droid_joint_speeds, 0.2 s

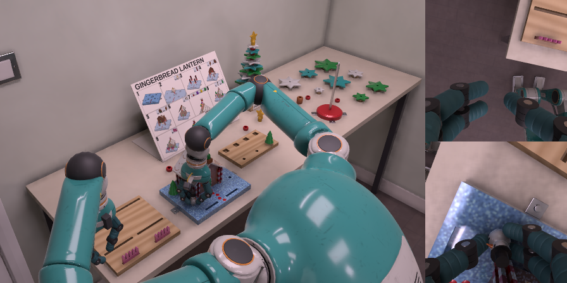R joints 123 55 -80 121 94 -82 72, 423 -49 46, 7 3 -100, 93 36 7, 13, tips 0 -15 145, 12 15 146, -12 16 146. L joints 132 108 -71 125 -61 103 -39, 372 328 204, 1 -1 -100, 0 -100 1, 15, tips 0 16 145, 12 -16 147, -12 -16 147. Torso joints 331. Base. Camera -187 671 937, 49 -65 -58, -80 -60 0

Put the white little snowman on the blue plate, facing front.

[-0.04, -0.01, -0.03, 0.00, -0.06, 0.03, 0.01, 1.00, 0.000, 0.000, 0.000, 0.000, 0.000, 0.000, 0.000, 0.000, 0.000, 0.00, 0.00, 0.00, 0.00, 0.00, 0.00, 0.00, 0.88, 0.000, 0.000, 0.000, 0.000, 0.000, 0.000, 0.000, 0.000, 0.000, 0.000, 0.000, 0.000, 0.00]
